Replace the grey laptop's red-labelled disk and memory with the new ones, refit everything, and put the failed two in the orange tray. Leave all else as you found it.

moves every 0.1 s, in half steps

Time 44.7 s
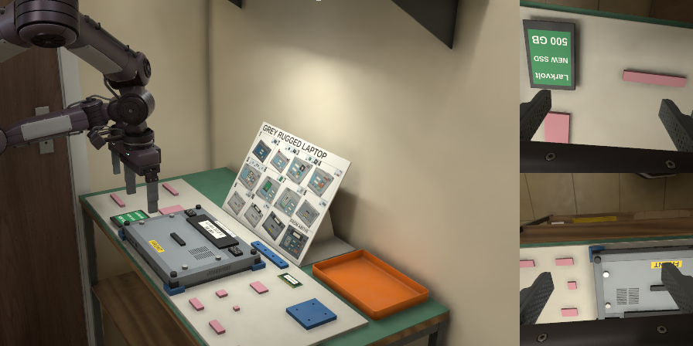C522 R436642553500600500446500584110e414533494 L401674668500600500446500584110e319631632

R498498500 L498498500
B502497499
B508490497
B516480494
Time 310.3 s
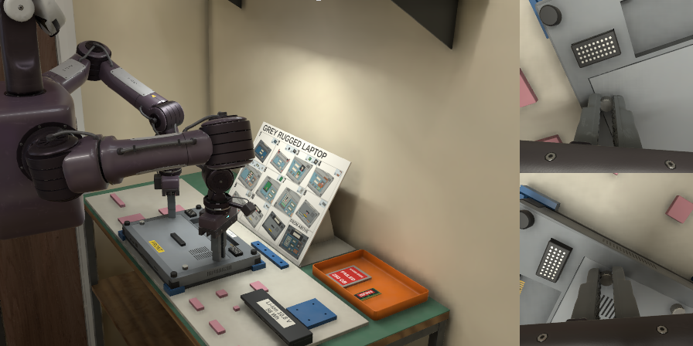C522 R477689576500600500448500415012e484591508 L440689636500600500502500400011e384584669

R494498498500606500500e500504503 L500498497500606500500
R496498499502606501500e499500504 L500498497500606500500e507500497
R496498499502606501500 L500498497500606500500
R496498499502608501500e499500504 L500498497500606500500e502506501
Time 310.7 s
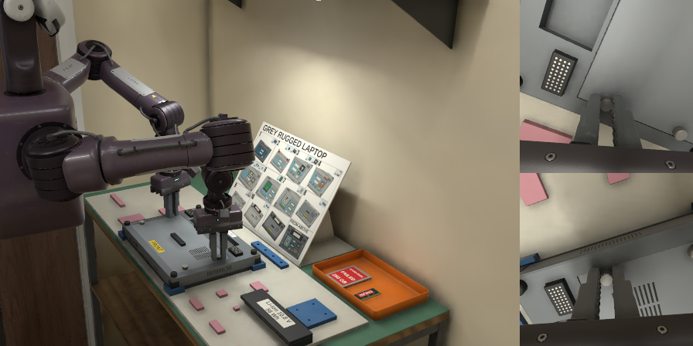C522 R477689576500600500402500479012e484592508 L440689636500600500429500429011e384584669

R497498500502608501500e499500504 L500498497500608500500
R497498500500606500500e500500503 L500498497500608500500
R497498500500606500500e499500504 L500498497500606500500e502506501
R498498499502604501500 L500498497500604500500
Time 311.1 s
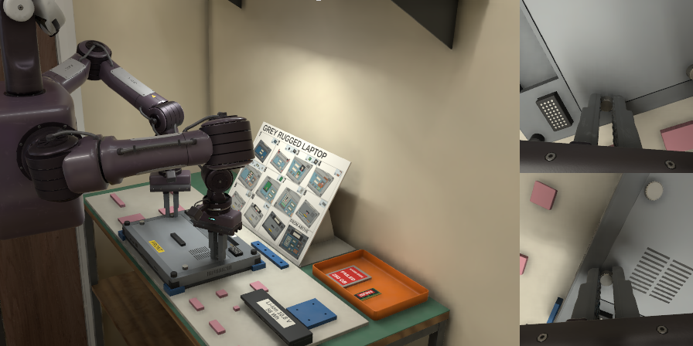C522 R476689576500600499412500547012e484591508 L440689636500600501400500492011e384584669

R498498499502596501500e501516498 L500496497500596500500
R500498500500580500511 L500496497500580500512
R500498500500548500500 L500496497500548500500
hold
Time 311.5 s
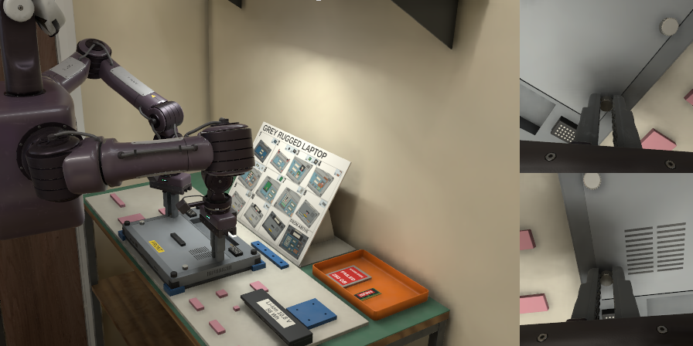C522 R476689576500600499452500588016e485594508 L440689636500600500413500548013e384583668

hold
L498498499
R498500496
hold
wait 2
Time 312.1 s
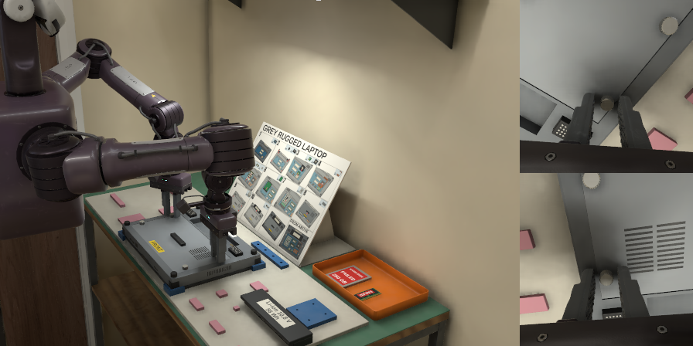C522 R476689576500600499452500588023e485594508 L441688636500600500412500548023e384583668

R500498497500468500500 L498498499500466500500
R498498499500432500500 L498498499500430500500
R498498499500408500500e497478508 L498500499500410500500
R498500499502398501500 L500500497500400500500
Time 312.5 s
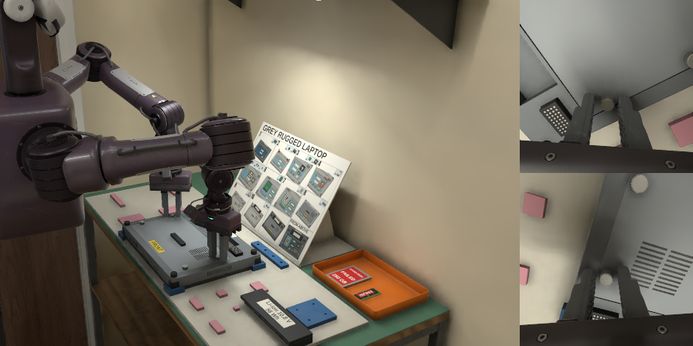C522 R476689576500600499414500551023e484592508 L441689636500600500400500497023e384585669

R498498499502394501500 L497498498500394500500
R500498497500394500500e495474511 L500498497501392498500
R500498497501394498500 L498498499501394498500
R498498499501394498500 L498498499500394500500e502508501
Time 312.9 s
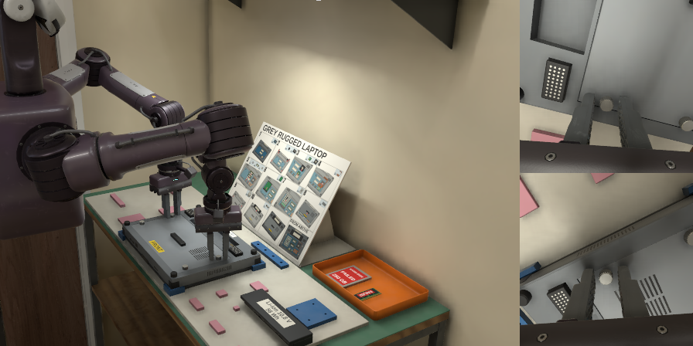C522 R476689576500600500403500474023e483586510 L440689637500600500433500426023e382589670

R500500497500394500500 L498498499500392500500
R500498497500392500500e490472517 L500498497500394500500
R498498499500392500500 L498500496500394500500
R498498499500394500500 L500498497501392498500
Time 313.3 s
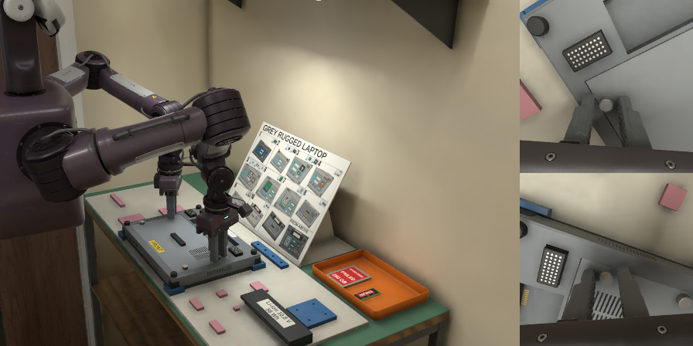C522 R476689576500600499453499412023e481580512 L440689636500600500507500400023e382592671

R497500498500394500500e489474515 L498498499501394498500
R500498497501392498500 L498498499500394500500
R500498497500394500500e495492506 L498498499500394500500e502508501
R500498497500394500500e502506501 L500500497501392498500
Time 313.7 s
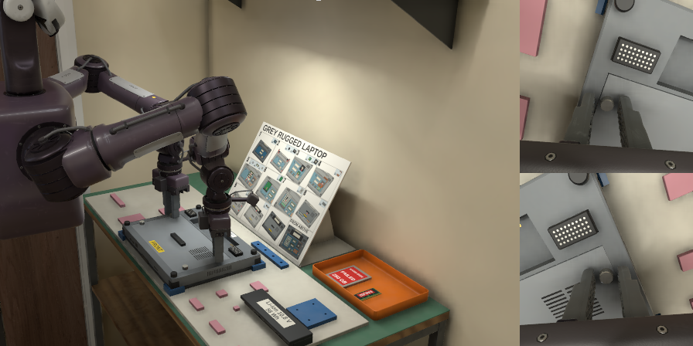C522 R476689576500600499521499402023e479576515 L440688637500600500570500429023e381594671

R500500497502394501500e502504501 L500498497501392498500e506494495
R500500497500394500500e500502503 L500498497500394500500
R500498497500394500500e499500504 L500498497500394500500
R498498499500392500500e502506501 L497500498500394500500
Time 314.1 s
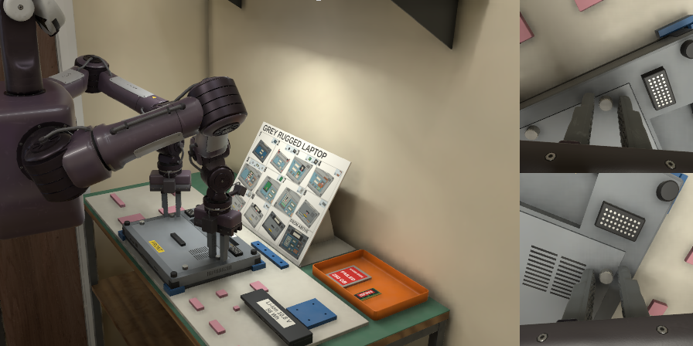C522 R476689576500600499590500457023e479576515 L441689636500600500599500512023e381594671

R498498499500392500500 L498498499500394500500e503494500
R500500497500394500500e500502500 L500498497500394500500e507490500
R500498497502394501500e502506501 L500498497501392498500
R500500497502394501500e503506500 L500498497500392500500
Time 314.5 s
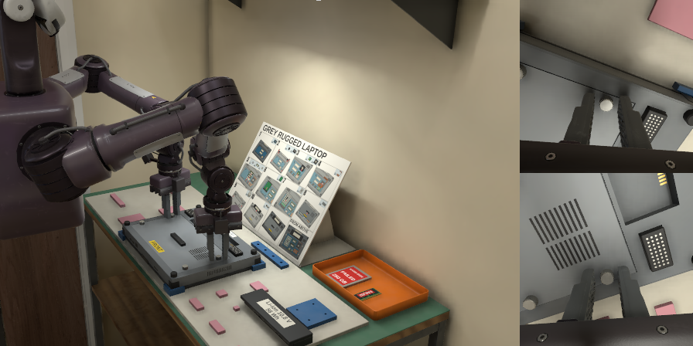C522 R476689576500600500597500525023e479576514 L440689636500600501568499574023e381594671

R498498499501392498500e499498504 L500498497500394500500e505494496
R498498499500392500500e499502504 L498500499500394500500
R498498499500394500500 L498498499500394500500e503502500
R500500497500396500492 L498498499500394500492
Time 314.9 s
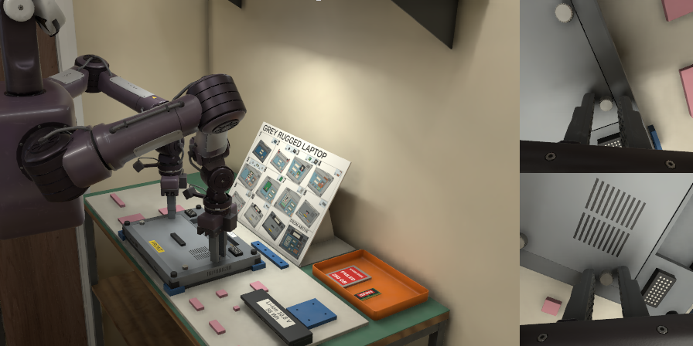C522 R476689576500600500539500592023e479575515 L441689636500600500484500599023e381594671

R500498497500404500500 L500498497501404498500
R497498498500420500500 L497500498500420500500
R497498498500454500500 L500498497500452500500
R500500497500484500493 L500498497
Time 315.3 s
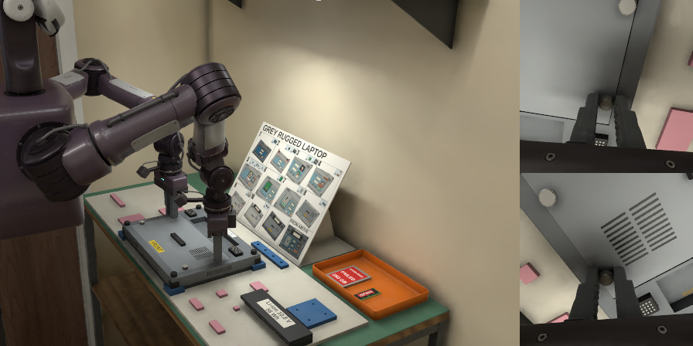C522 R476689576500600500492500600012e476571518 L441689636500600500440500580015e381597672

L500498497500498500493
R501500498500500500495
L500498497500500500495
R501500498500502500495
L500498497500500500495
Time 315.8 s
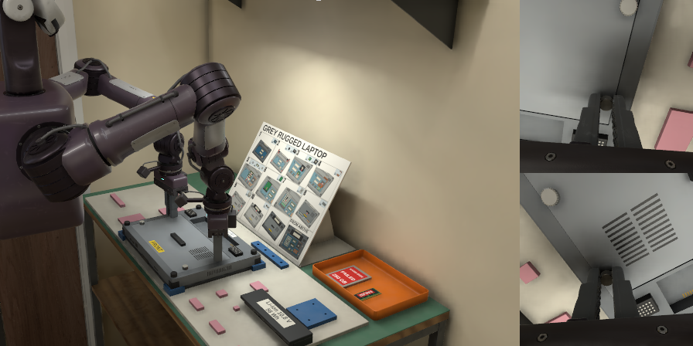C522 R476689576500600500492500600011e476571518 L440689636500600500439500580012e381597672

hold
R501500498501500498500
hold
hold
R501500498500534500500 L500498497500534500500e503490500
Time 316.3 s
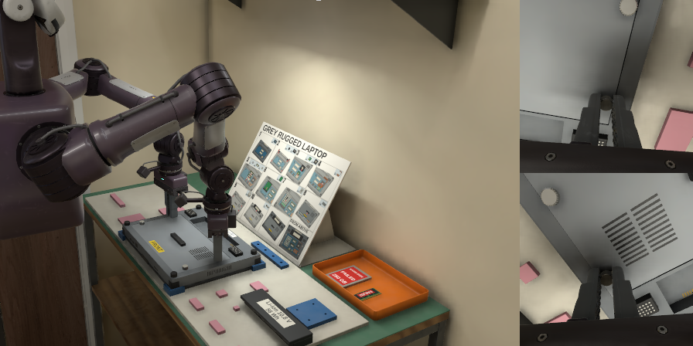C522 R476689576500600500492500600011e476571518 L440689636500600500439500580011e381597672

R501500498500570500500 L500498497500570500500
R500500497500592500500 L500498497500590500500
R500500497500604500500 L500498497500602500500e508488496
R500500497500606500500 L500498497500606500500
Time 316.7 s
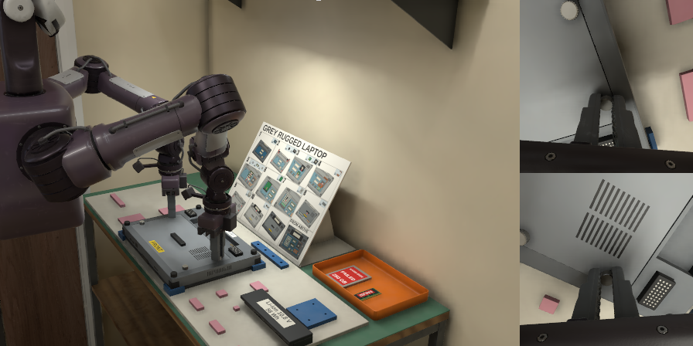C522 R476689576500600500544500590011e479576514 L441689636500600500488500599011e381594671

R501500496500606500500 L500498497500606500500
R501500496500608500500 L498498499500606500500e508486496
R499500494500608500500 L498498499500606500500
R499500494500606500500 L498498499500606500500
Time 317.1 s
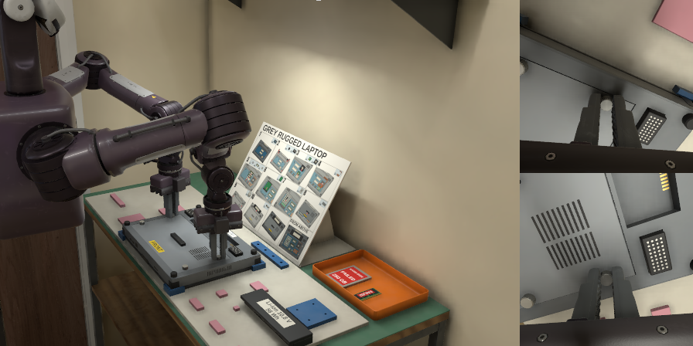C522 R476689576500600500598500520011e482582511 L440689636500600500571500570011e382591671

R497500493500606500500e506524495 L498498499500608500500e508486496
R496500495500606500500 L498498499500608500500
R496500495499606502500 L500498500503606500500
R496498495499606502500 L501498498503606500500e512488494
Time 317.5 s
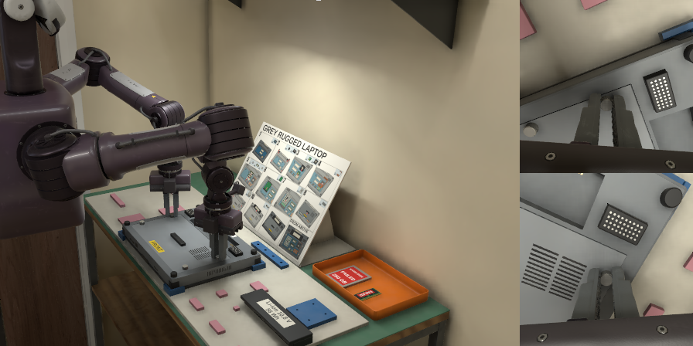C522 R477689576500600500583500444011e484588509 L440689636500600500600500497011e382589670

R496498495499608502500 L500498497500608500500
R496498495499608502500e502522497 L500498497500606500500e509482494
R495498496499606502500e500502503 L500498497500606500500
R495498496500606500500 L500498497500606500500
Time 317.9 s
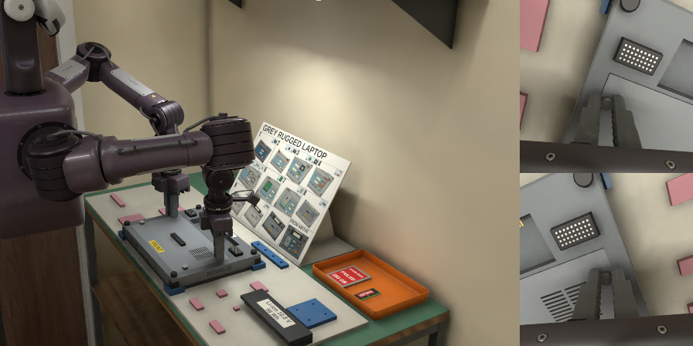C522 R477689576500600500525500403011e484591508 L440689636500600500574500433011e383585669

R495498496500606500500e500500503 L500498497500606500500e507506497
R495498496502606501500e499496502 L500498497500608500500
R494498498502606501500e499504504 L500498497500608500500
R494498498502606501500e499500504 L500498497501606498500e503504500
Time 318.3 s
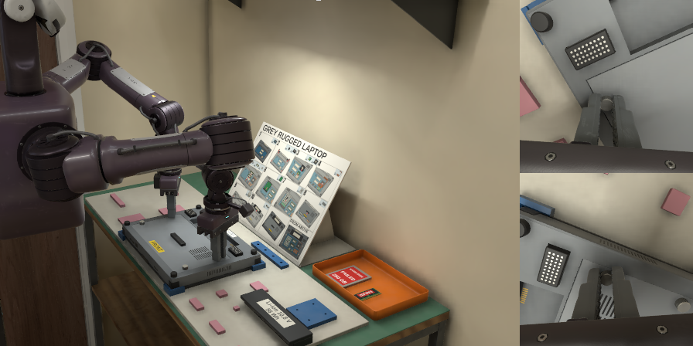C522 R477689576501600500439500420011e484592508 L440689636500600500492500400011e384584669

R494498498502606501500 L500498497500606500500
R496498499502606501500e500498500 L500498497500606500500
R496498499502606501500e499496504 L500498497500606500500e506506499
R496498499500606500500e499498504 L500498497500608500500
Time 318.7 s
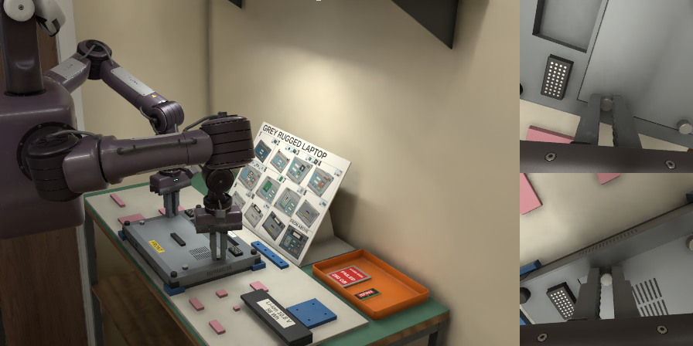C522 R477689576500600500402500479011e484591508 L440689636500600500429500429011e384584669

R497498500500608500500e500504503 L500498497500608500500
R497498500500608500500 L500498497500606500500
R497498500501604498500e504520495 L500498497500604500500
R498498499501594498500 L500498497500596500500
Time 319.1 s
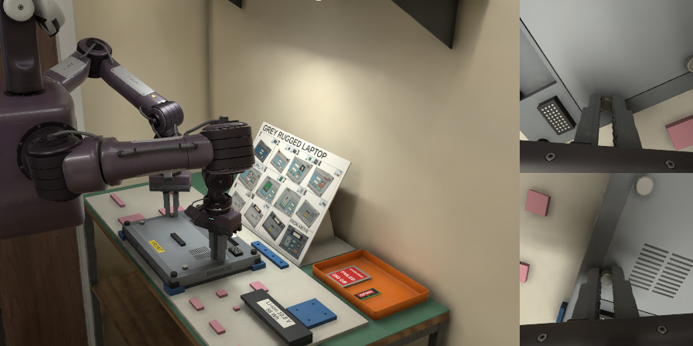C522 R476689576500600499417500556011e485594507 L440689636500600501400500502011e385582668

R500498500501580498512e501516498 L500498497500580500512
R500498500500548500500 L500498497500548500500
hold
hold
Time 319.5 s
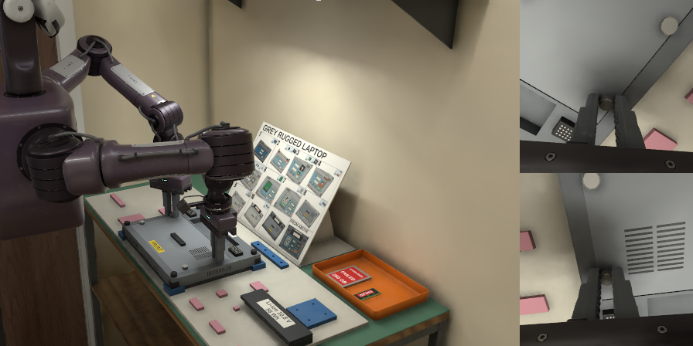C522 R476689576499600499453500588011e485596507 L441689636500600500413500549023e385581667

R500498500501500498500
L498498499
hold
hold
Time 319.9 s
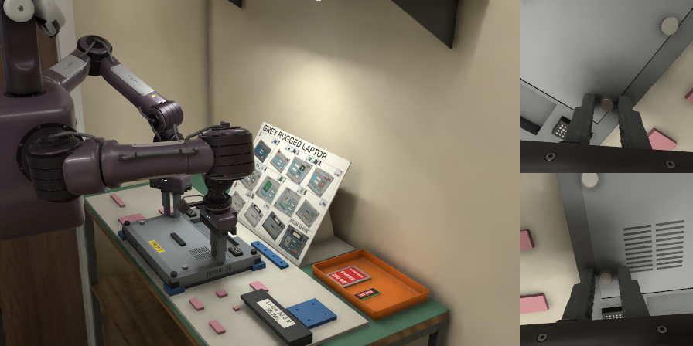C522 R476689576500600500453500588023e485596507 L441689636500600500412500548023e385581667

R498500496500466500500 L498498499500466500500
R498500496500430500500e498484506 L498498499500430500500
R498498499500408500500 L498500499500410500500
R498498499500400500500 L498500499500400500500
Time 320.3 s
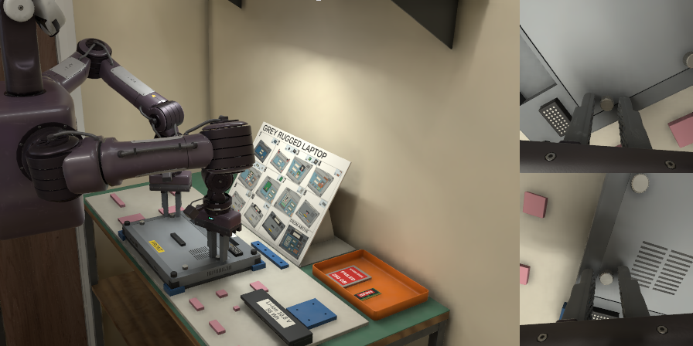C522 R476689576500600500420500559023e484593508 L441689636500600500400500507023e384583668

R498498499500396500500e495476514 L498498499500394500500
R500498497500392500500 L498498499501392498500
R500498497500392500500 L497498498501394498500
R498500499500394500500e495476511 L498498496500394500500e500514503
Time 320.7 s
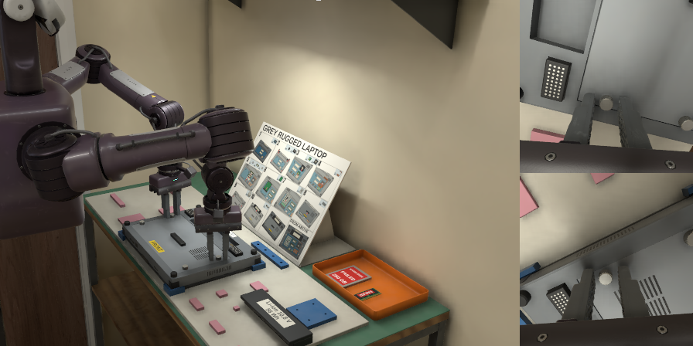C522 R476689576500600500401500483023e484588509 L440689636500600500426500433023e383587670

R498498499500394500500 L500498497500394500500
R500498497500394500500 L500500497500394500500
R500498497502392501500e492472511 L500500497500392500500e499512502
R498498499500392500500 L498498499501392498500
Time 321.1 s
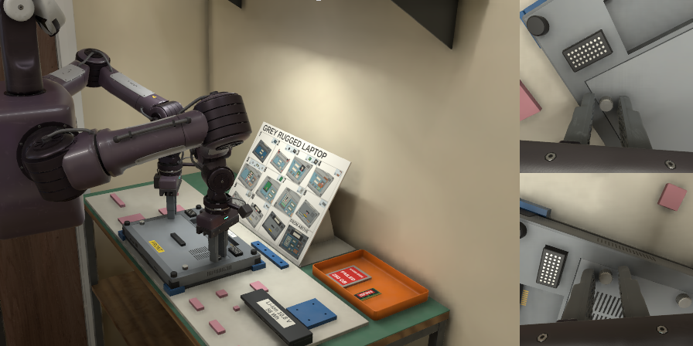C522 R476689576500600500453499412023e482582512 L441689636500600500508500400023e382590670

R498498499501394498500 L498496499501394498500
R497500498500394500500e489474515 L498498499500394500500
R500498497500394500500 L498500499500394500500
R501498498500394500500e495492506 L500498497500392500500e503510500
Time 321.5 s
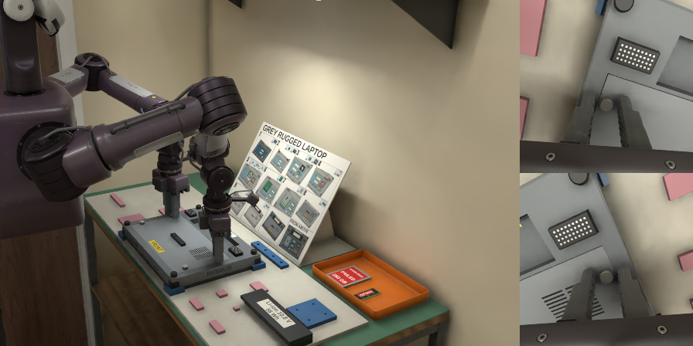C522 R476689576500600499521500402023e479576515 L441689637500600500570500429023e381593671

R500500497500394500500e502506501 L500498497500394500500
R500500497502394501500e501500498 L500498497500394500500
R500498497502392501500e501500498 L500498497500392500500
R498498499500392500500e500502503 L500498497501392498500e507494497
